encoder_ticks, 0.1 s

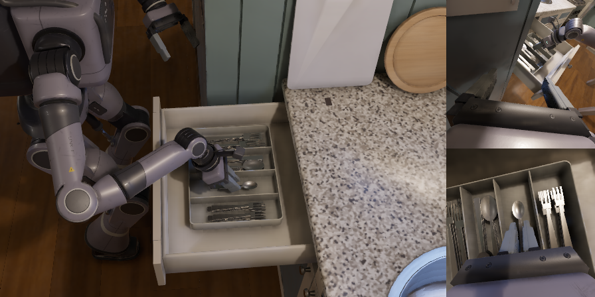R joints 9 63 -23 117 -138 67 39, 443 -369 790, 50 -1 -86, -2 -100 0, 15. L joints 45 33 -66 143 28 -68 -133, 324 -18 947, 46 -73 -51, -79 -60 14, 94. Torso joints 334. Camera 348 -1100 1935, 5 59 -80, 100 -8 1
2149,2768,1781,3375,477,2805,2494,15,2561,2421,1294,3679,2363,1279,529,94,334

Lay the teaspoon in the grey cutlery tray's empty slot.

2140,2757,1773,3361,460,2789,2492,0,2561,2421,1294,3679,2363,1279,529,94,334
